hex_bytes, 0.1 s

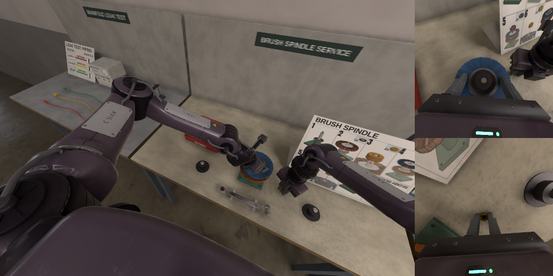R 340 693 272, 0 100 0, 41 0 -91, 18. L 220 583 355, 56 76 33, 51 0 -86, 77. Base. Camera 706, 0 77 64, 100 0 0

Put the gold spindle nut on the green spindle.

800800800800800800ED18067FE7D08008008004BA800800800
